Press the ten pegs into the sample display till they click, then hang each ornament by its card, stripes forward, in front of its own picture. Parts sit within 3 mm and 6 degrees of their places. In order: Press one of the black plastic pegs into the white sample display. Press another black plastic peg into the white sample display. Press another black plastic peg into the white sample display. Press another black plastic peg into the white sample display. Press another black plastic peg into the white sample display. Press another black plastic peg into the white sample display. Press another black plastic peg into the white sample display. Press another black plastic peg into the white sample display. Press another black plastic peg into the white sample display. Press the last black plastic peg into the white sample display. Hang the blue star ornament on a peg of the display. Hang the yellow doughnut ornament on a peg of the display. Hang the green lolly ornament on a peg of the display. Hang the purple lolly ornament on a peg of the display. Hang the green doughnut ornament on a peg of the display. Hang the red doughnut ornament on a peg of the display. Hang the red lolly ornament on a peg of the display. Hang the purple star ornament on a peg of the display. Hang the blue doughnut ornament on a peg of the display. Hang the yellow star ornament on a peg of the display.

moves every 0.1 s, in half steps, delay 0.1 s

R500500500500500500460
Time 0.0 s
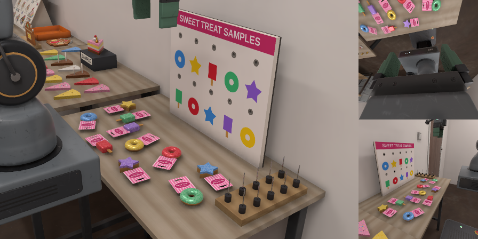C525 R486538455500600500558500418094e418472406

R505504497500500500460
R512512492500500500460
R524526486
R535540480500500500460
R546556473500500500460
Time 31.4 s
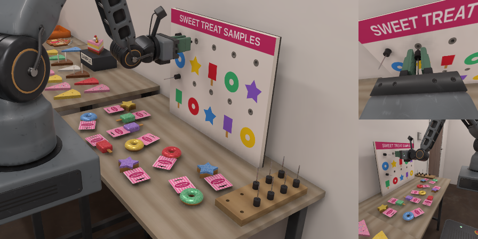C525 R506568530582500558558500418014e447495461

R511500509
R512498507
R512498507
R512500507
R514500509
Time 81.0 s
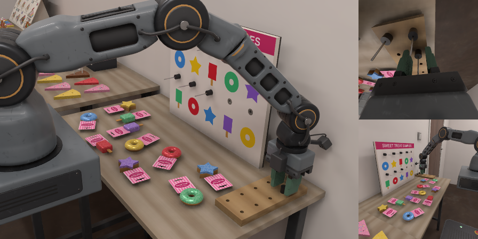C525 R564632440500600500558500418031e498532425

hold
R500500500
R500500500500500500468
hold
hold
hold
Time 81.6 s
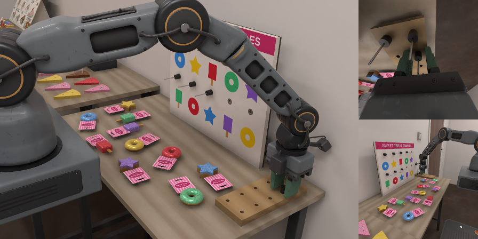C525 R564633440500600500558500418023e498532426

hold
hold
hold
R500494500
R500488500
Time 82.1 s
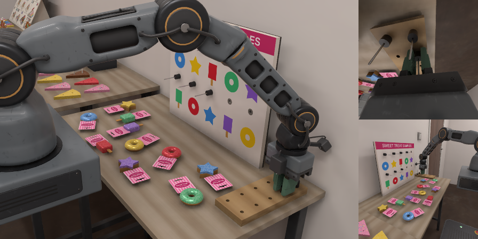C525 R564633440500600500558500418014e498532425

R499478502500500497500
R497472503502500494500
R494462508505500488500
R490454512505502481500
R482452519508502475500
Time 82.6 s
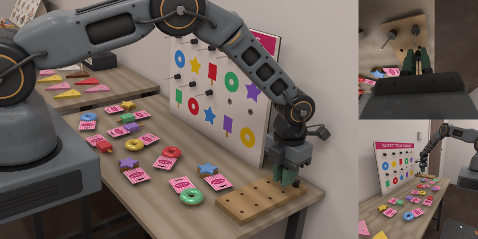C525 R563624441509600503557497418014e494521426

R476456526510502472500
R469462531510502469500
R465468536511502468500
R462474536514502467500
R461478538515502469500
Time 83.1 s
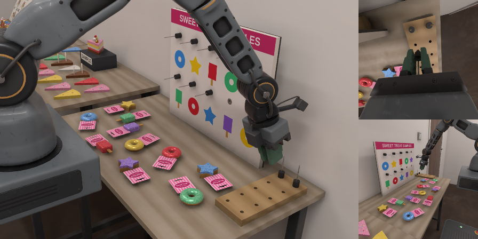C525 R555615450537592512553489416014e484504428

R463480539515502469500
R463482542518502468500
R460482545521502468500
R457484545523500469500
R460486542523498469500
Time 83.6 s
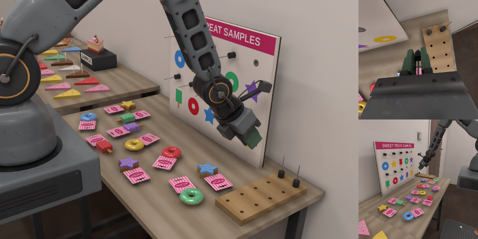C525 R544610461562575525549489413014e477498433

R462486543523498469500
R462486546524496471500
R462486546524496471500
R463486548524494471500
R463486548524492471500
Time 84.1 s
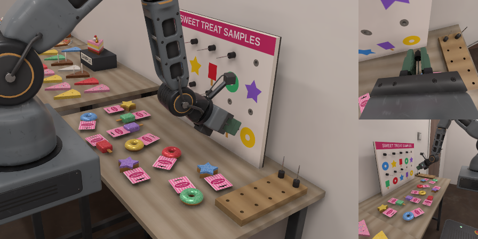C525 R534606473577548541549494413014e475500441

R465488552526492472500
R470488553526490472500
R478488555524490471500
R485488555521490471500
R495490550520492475500
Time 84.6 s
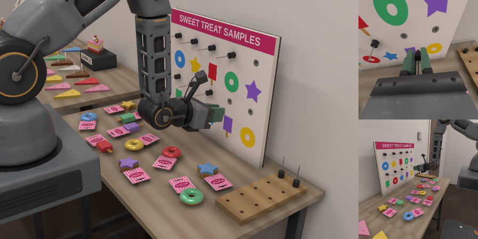C525 R527603487582517555556499417014e476510452

R501492543518494478500
R507494529512498482500
R508496519507500488500
R505498509504500495500
hold
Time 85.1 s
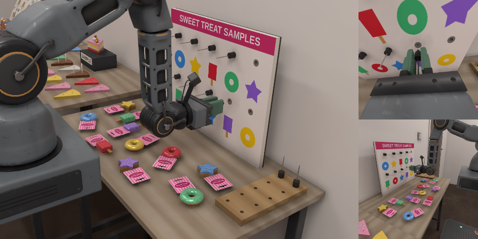C525 R528601494582500557557500418014e477518457

hold
R507500504
R514498509
R517500511
R514500511
R512500510
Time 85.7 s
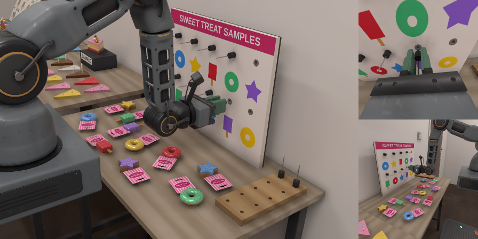C525 R531601496582500558558500418014e477518457

R512500507
R512500507
R512500507
R512500510
R517500511
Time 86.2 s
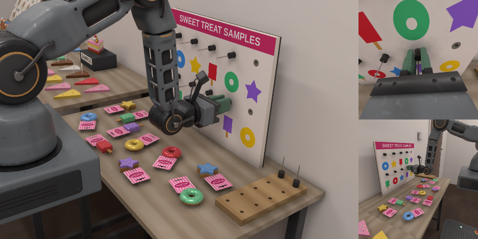C525 R533601498582500558558500418014e478519457

R518500512
R520500514
hold
hold
R506500505
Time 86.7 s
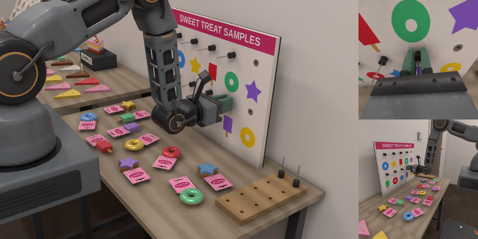C525 R535601499582500558558500418014e478519457

R502500501500500500517
R500500500
hold
hold
hold
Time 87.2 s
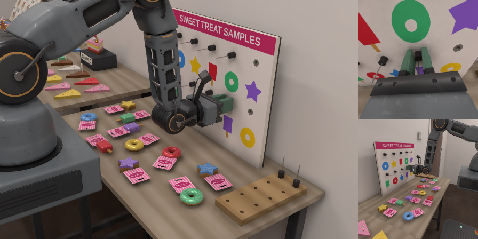C525 R535601499582500558558500418028e478519457

hold
R498500499
R489500494
R480500486
R466500475499500502500
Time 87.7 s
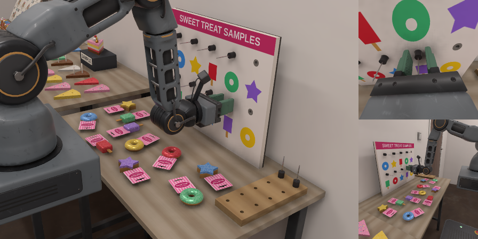C525 R533601498582500558558500418031e478519457

R454500465495500506500
R450500456490500512500
R451502449486500520500
R465502445481502526500
R480502442479506529500
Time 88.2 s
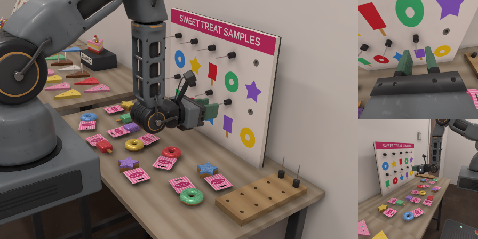C525 R521602486581518556557500418031e474509453

R502502442476508529500
R520500444475508531500
R534500450475508531500
R541500453474508528500
R548500457473508530500
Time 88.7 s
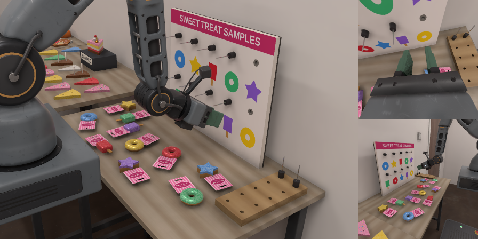C525 R526602472575550543552496414031e471495439

R550500458473506530500
R552500460475504531500
R551502464476504532500
R552504465475502534500
R552506465475500534500
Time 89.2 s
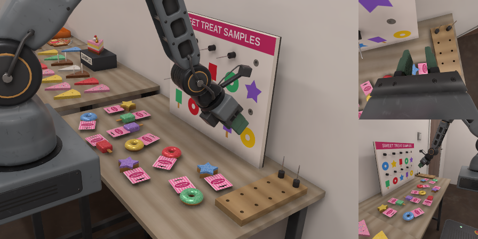C525 R540602461558578525551490414031e471491431

R554508466478498533500
R554510472482498534500
R556516476484498536500
R555520481484498536500
R555526491484498536500
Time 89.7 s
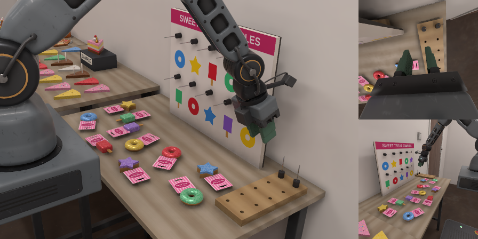C525 R554606454530595511555493417031e481500429

R552530499485498537500
R546530507487498531500
R539526509490498525500
R526518509492500519500
R516512508494500513500
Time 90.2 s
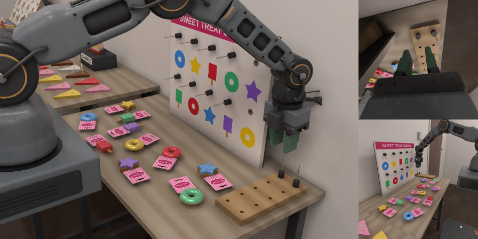C525 R566613455502600501558499418031e493522432

R508506506
hold
R500500500
hold
R500502500
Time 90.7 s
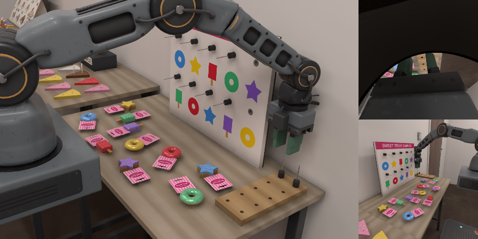C525 R566614456500600500558500418031e494526433

R500514500
R500530500
R500552500
R500568500
R498568499
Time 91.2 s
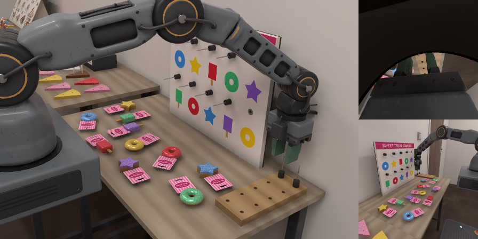C525 R566624456500600500558500418031e496532433

R500560500
R500538500
R500520500
R500506500
R500502500
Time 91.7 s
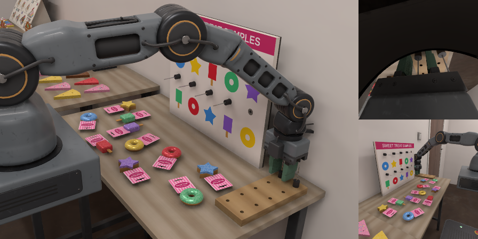C525 R566633456500600500558500418031e497539434

hold
R500500500500500500468
hold
hold
hold
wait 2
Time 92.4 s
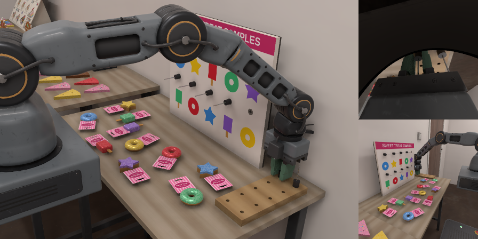C525 R566633456500600500558500418015e497539434

hold
hold
R500496500
R500490500
R497482497501500498500
R492474494502500494500
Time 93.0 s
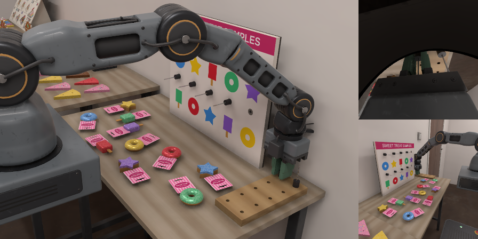C525 R566632456500600500558500418014e497537433

R485464490503502487500
R477456487504502480500
R470454486507502472500
R464452484511502468500
R460448485514502465500
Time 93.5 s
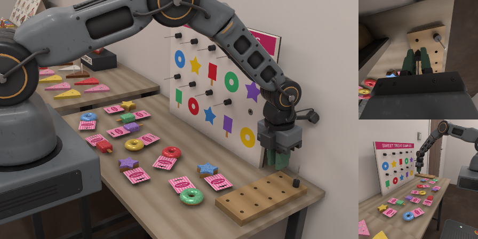C525 R561621453519598505556494417014e490514431

R458448491514502465500
R460448498514502465500
R463448503515504466500
R465448508518504466500
R466446513520502467500
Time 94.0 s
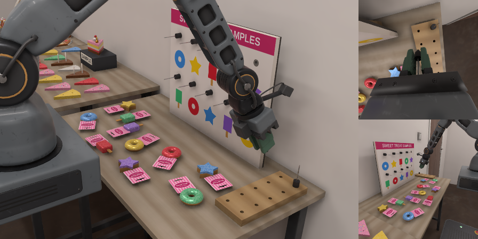C525 R551607452549585516550487415014e477495428

R466444519522500467500
R469444521524500468500
R471444523524500468500
R471444525524498468500
R474446528524496471500
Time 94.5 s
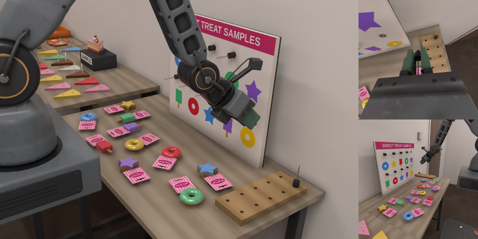C525 R542592457572562531546490412014e467487427

R479444532525494469500
R481444536527492470500
R484444538527490470500
R491448542524490471500
R499450546524488471500
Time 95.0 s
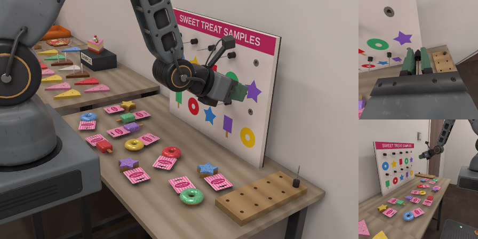C525 R536577466582531547550498414014e463485428

R507458545523490472500
R515466541520490475500
R517476532515492479500
R515486523510496485500
R508494512508498491500
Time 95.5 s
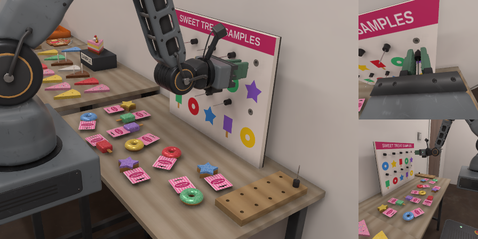C525 R539568476582504557557500418014e468489432

R503498505
hold
hold
hold
R507500504
R514498509
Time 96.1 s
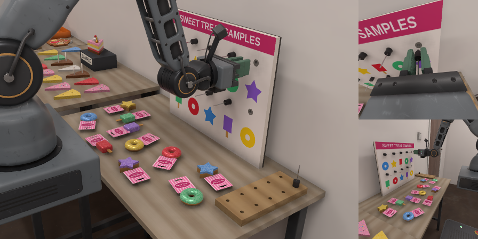C525 R540568478582500558558500418014e469490433

R517500511
R515500510
R514500509
R511500509
R511500509
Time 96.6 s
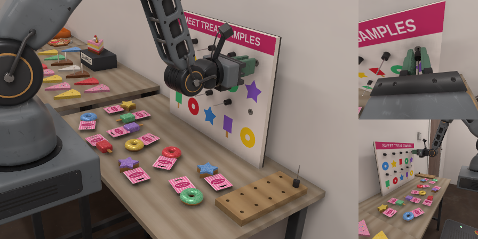C525 R544567480582500558558500418014e470492434

R512500507
R514500509
R517500511
R517500511
R520500514
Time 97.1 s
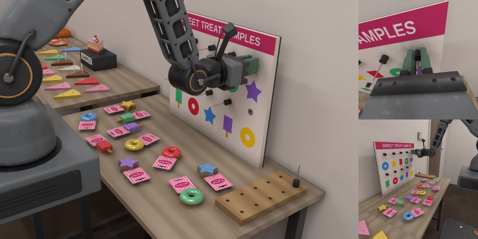C525 R546567482582500558558500418014e471493435

hold
hold
R506500505
R500500500498500499517
hold
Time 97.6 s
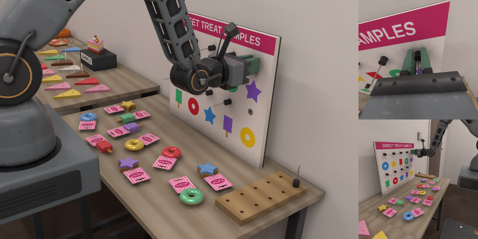C525 R547567482582500558558500418014e471493435

R500500500500500500500
hold
hold
hold
R498500499
R492500494
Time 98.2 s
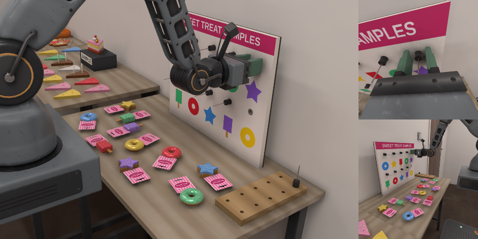C525 R547568482582500558558500418031e471493435

R483498486
R469500477499500502500
R459500468496502505500
R451504459491504511500
R450508454487504515500
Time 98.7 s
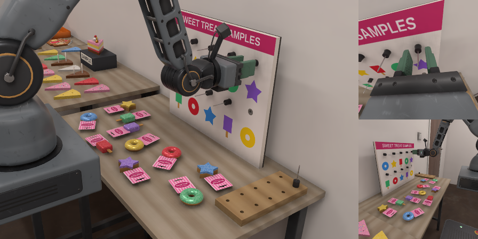C525 R539568477582503557557500418031e466488431

R460514451485506521500
R474520450481510526500
R491524451477512528500
R507530454476512526500
R523534459476510526500
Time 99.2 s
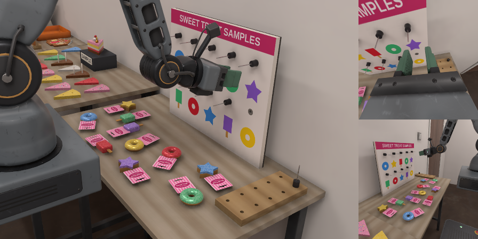C525 R532572464583530548550497414031e457481425

R535534464476510526500
R541534469476508526500
R544534474476506529500
R548534477476506529500
R549534481476504529500
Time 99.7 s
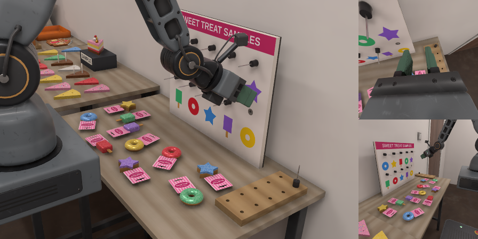C525 R542582455574559532546490412031e461483423

R548534483477502531500
R550534484477500531500
R550534484479500532500
R550534487482500532500
R548536485483498533500
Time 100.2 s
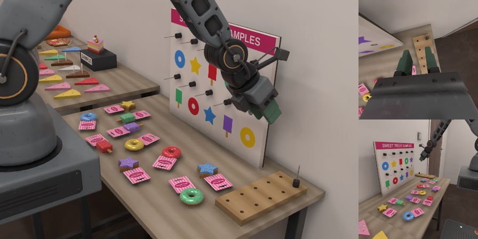C525 R555591451554582517548485414031e473491425

R547538487483496533500
R546540489485496534500
R545542490485496534500
R542546490488498534500
R538550492490498534500
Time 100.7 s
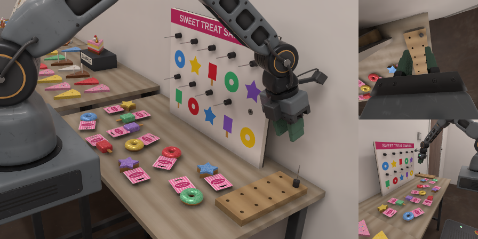C525 R567602447525597505555490417031e488509427

R529548496493498531500
R521542497494498526500
R513530497498500519500
R507522498498500512500
R501510498
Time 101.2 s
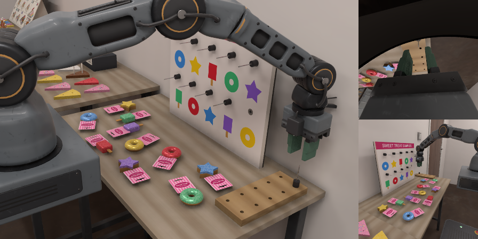C525 R573613446501600501557500418031e497530427

R500504500499500502500
hold
hold
R499512502
R499530502
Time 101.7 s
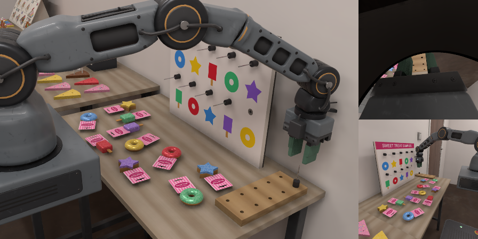C525 R573614446500600500557500418031e497532428

R500554500
R500570500
R500570500
R500558500
R500536500
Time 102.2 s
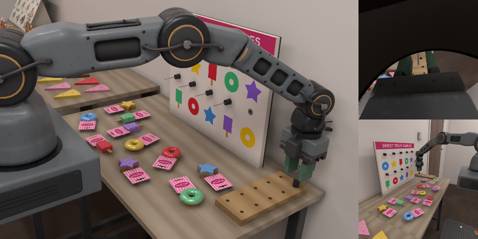C525 R573629446500600500557500418031e499543428

R500520500
hold
R500502500
R500500500500500500468
hold
hold
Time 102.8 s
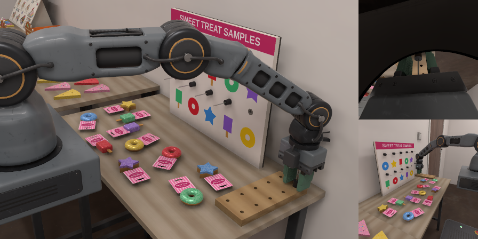C525 R573633446500600500557500418031e499546428

hold
hold
hold
hold
hold
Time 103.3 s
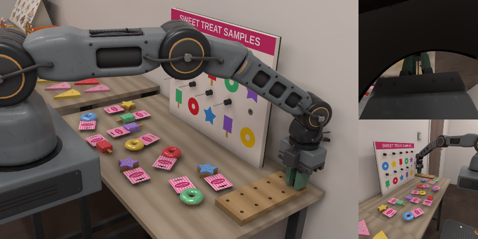C525 R573633446500600500557500418014e499546428

hold
R500494500
R500488500
R500476500501500496500
R499468502502500491500
R496458502503500484500
R491456505505500478500
